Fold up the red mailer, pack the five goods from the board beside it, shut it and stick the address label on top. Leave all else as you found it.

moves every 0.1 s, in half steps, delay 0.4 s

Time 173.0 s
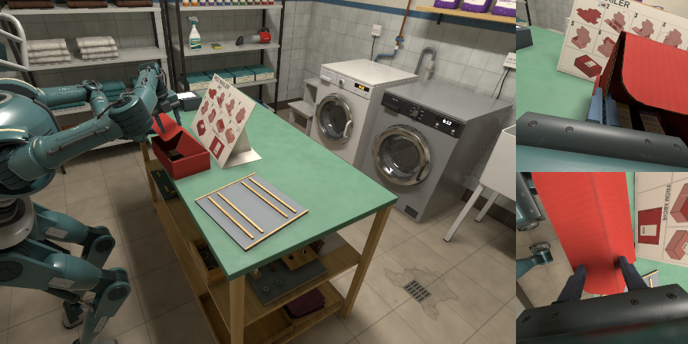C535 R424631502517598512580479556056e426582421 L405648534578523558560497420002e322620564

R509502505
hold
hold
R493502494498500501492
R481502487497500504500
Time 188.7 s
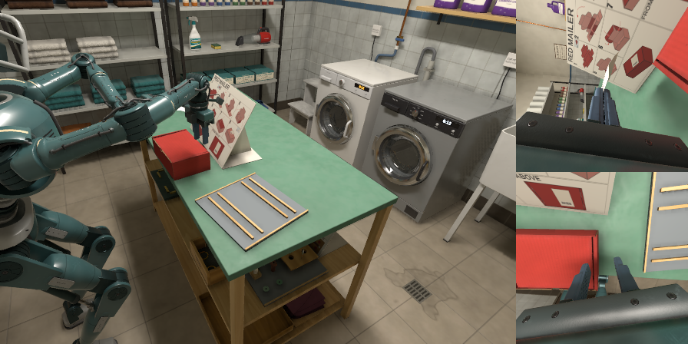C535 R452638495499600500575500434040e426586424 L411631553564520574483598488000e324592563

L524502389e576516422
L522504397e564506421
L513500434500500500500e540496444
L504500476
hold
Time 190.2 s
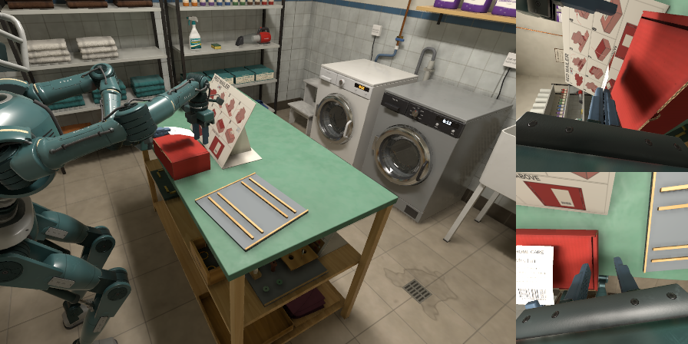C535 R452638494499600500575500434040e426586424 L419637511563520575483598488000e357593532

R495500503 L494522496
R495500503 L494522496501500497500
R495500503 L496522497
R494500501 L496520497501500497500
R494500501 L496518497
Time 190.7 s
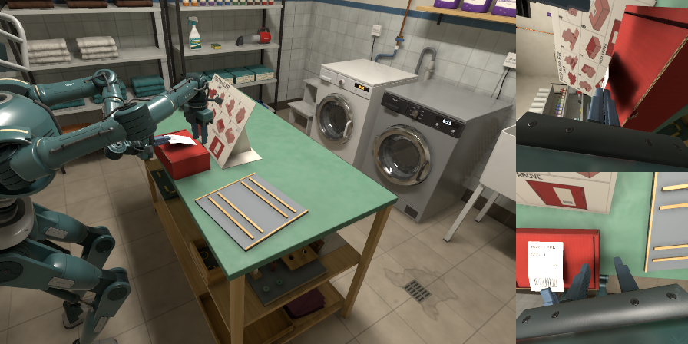C535 R451638495499600500575500434040e426586424 L418646510563519575484598489000e359598530

R496498502501500497500 L496512497
hold
R500500500500500500500
hold
R496504506
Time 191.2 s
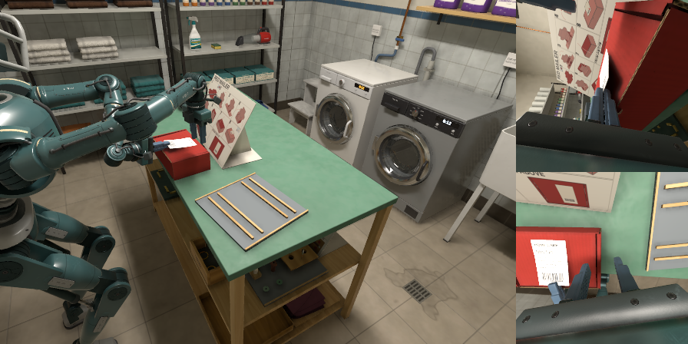C535 R449638495500600500575500434040e426586424 L417651509564517575486598490000e360603529

R477512535
R457522567
R444528582e469512575
R444532582e462514578
R449536575e461522572
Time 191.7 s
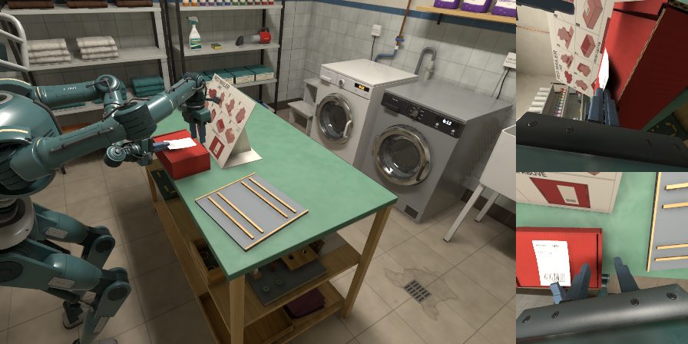C535 R449638497500600500575500434040e426586424 L417651509564517575485598490000e360603529

R458542564e464526564
R474546539
R492546515 L500502500
R501538502
R502526499
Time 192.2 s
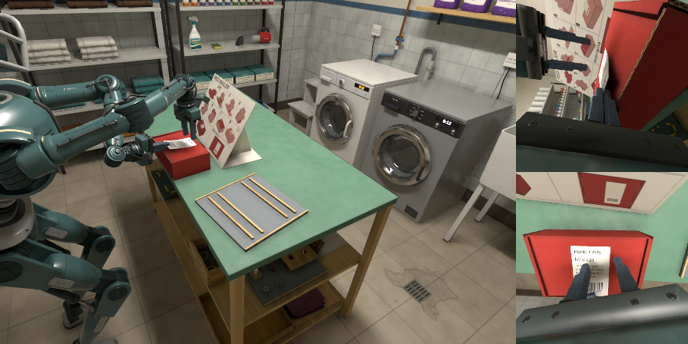C535 R435647517500600500575500434040e418590442 L417651509564517575485598490000e360603529

R502516499
R502516499
hold
hold
L497500499500498500510
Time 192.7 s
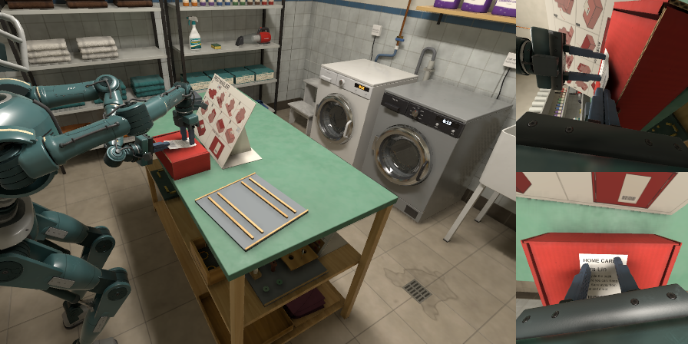C535 R433654521501600500575500434040e415595447 L417651509564517575485598490000e360603529

L496500497500498500509
L494500492500500500500
L489498485e506492488
L479496475e511472472
R499514498 L469490473e513444454
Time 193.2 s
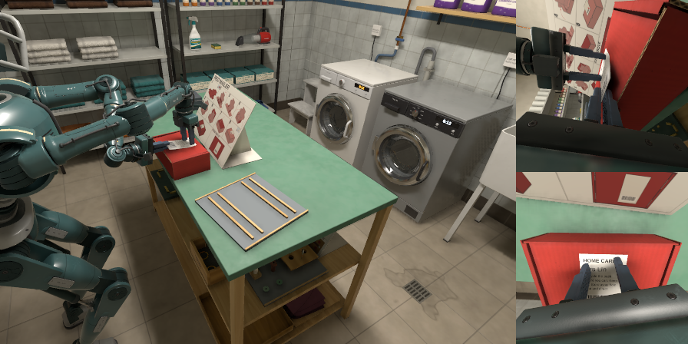C535 R433654521501600500575499434040e415595447 L417651509563517576486599490008e360603528

R496506497 L454480491e502430468
R493498494 L443468516e488424493
R489490492 L439462534e477426509
R487484491 L441460539e470432516
R486488489 L450464544e467432514
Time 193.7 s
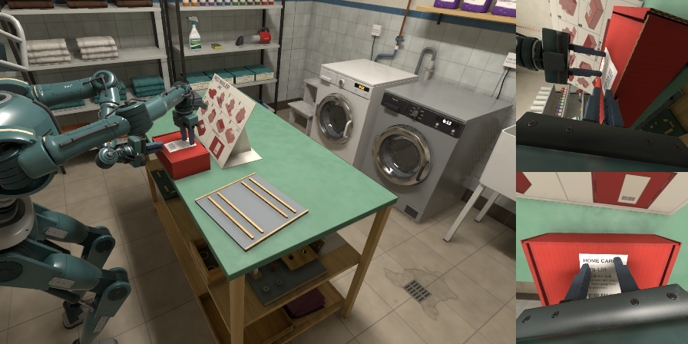C535 R433654521501600501575499434040e416595447 L412650505564517575486599490008e362597523

R481496487 L461470548e465428501
R478498486 L466474549e463426493
R480500485 L467474547e463432491
R482506486 L471476541e463450502
R486512489 L476482534
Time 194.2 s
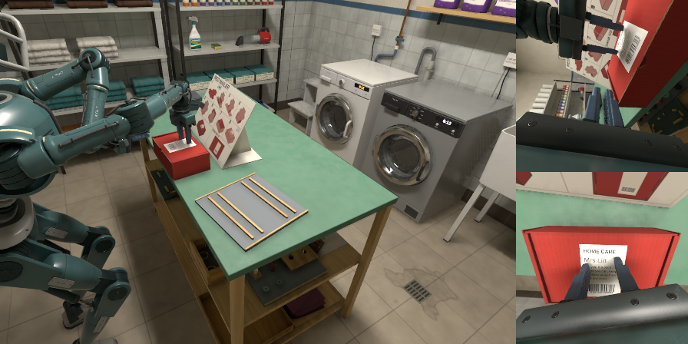C535 R429652518500600500575500434040e417593444 L396640514564517575486598490008e356578524

R490520494 L487490519
R497522499
R500516500 L500500500
R500512500
R496496497
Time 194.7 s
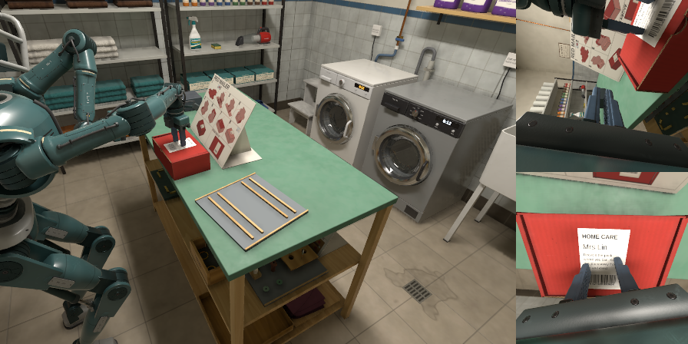C535 R425654515500600500575500434040e420591440 L389634525564517575486598489008e347563524

R489482492
R476480483
R464492475
R467506478e508488480
R479514483e506494488
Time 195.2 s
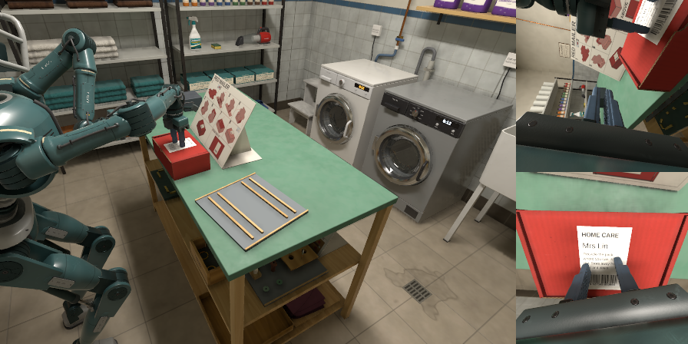C535 R424654515501600500575500434040e420592440 L389634525563517575486598490008e346562525

R489520492e503502496
R496522497
R500514500
R500512500
hold
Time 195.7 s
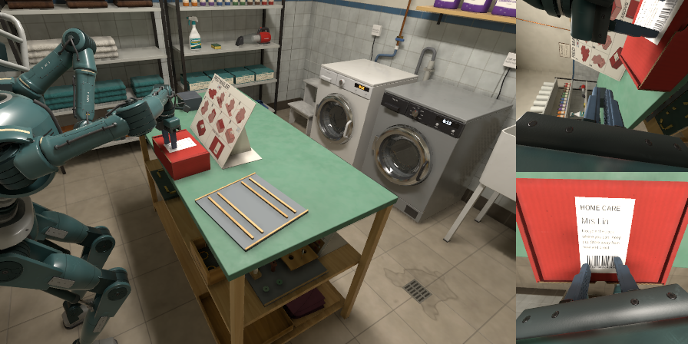C535 R417654510501600500575500434040e422588435 L388634525563517575486598490008e346562525

hold
hold
hold
L504500503
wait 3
R500484500 L500502500500500500540
R501456493 L500502500500500500540
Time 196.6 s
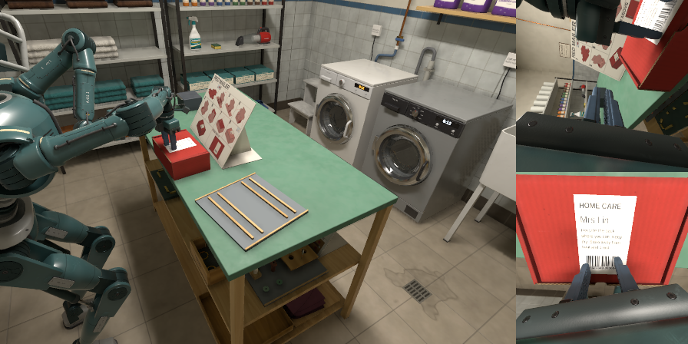C535 R417655510501600500575499434041e422589435 L388634525563517575486598490008e346562525

R504434471 L500500500500500500540
R506434444 L500498500500500500539
R512442414e521462415
R516450395e523466394
R516454386e519476387
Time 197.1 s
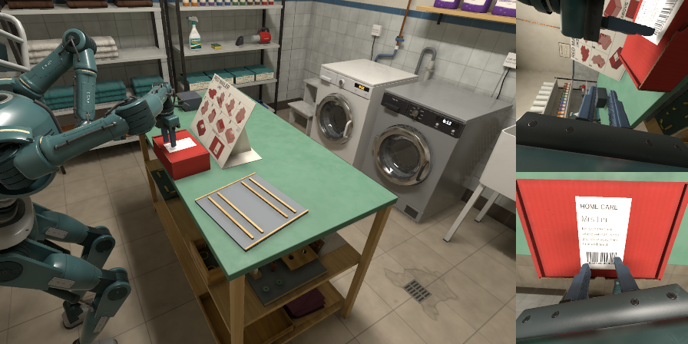C535 R417649508501600500575500434040e422587434 L389634525563517575486598490025e346562525

R516456384e511484384
R517456381e502490384
R515460391e496496393
R509474431
hold
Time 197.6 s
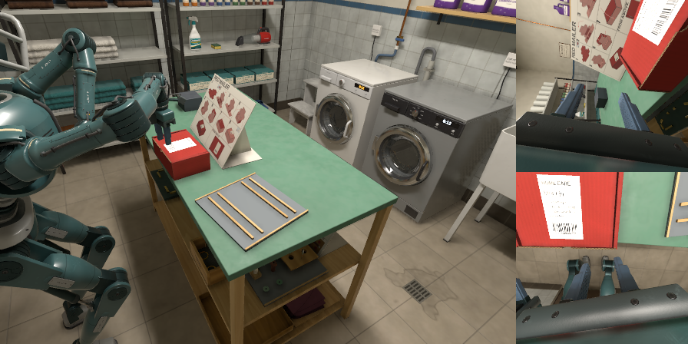C535 R420635483501600501575500434040e427579411 L389633525563517575486598490059e346562525

hold
hold
hold
hold
R500500500 L499502498
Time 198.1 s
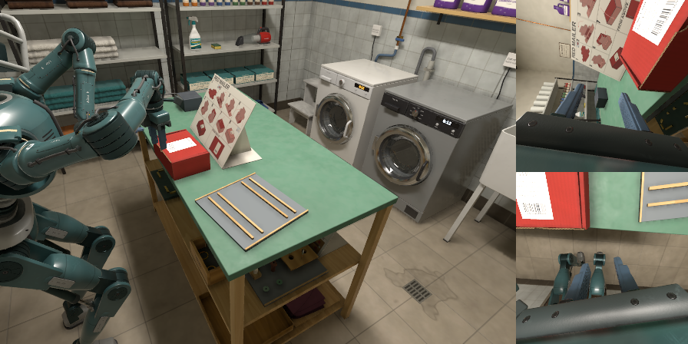C535 R423628465500600500575500434040e426577389 L389634525563517575486598490059e345562525

hold
L499500498
hold
hold
hold
hold
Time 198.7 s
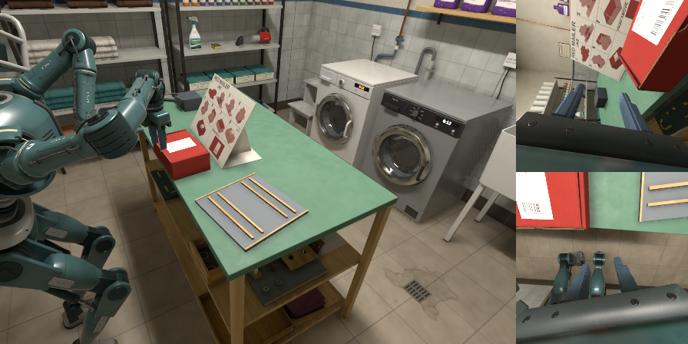C535 R423628465500600500575500434040e426577390 L389634525563517575486598490059e346563525

hold
hold
hold
hold
hold
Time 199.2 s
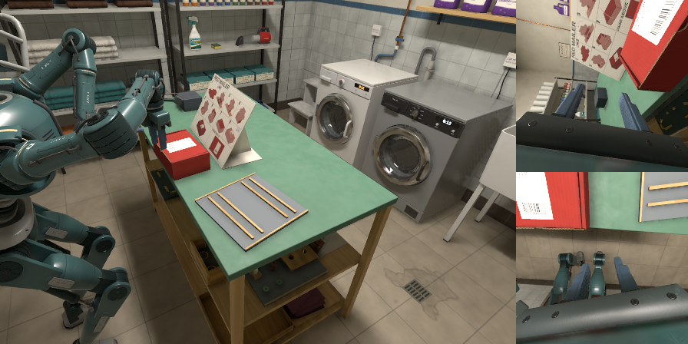C535 R423628465500600500575500434040e426577390 L389634525563517575486598490059e346562525

hold
hold
hold
hold
hold
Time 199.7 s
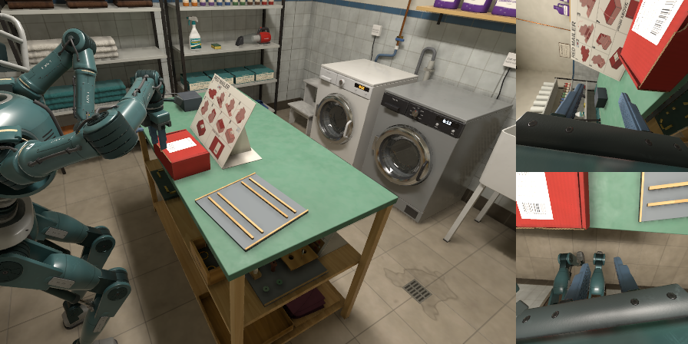C535 R423628465500600500575500434040e426577390 L389634525563517575486598490059e346562525

done
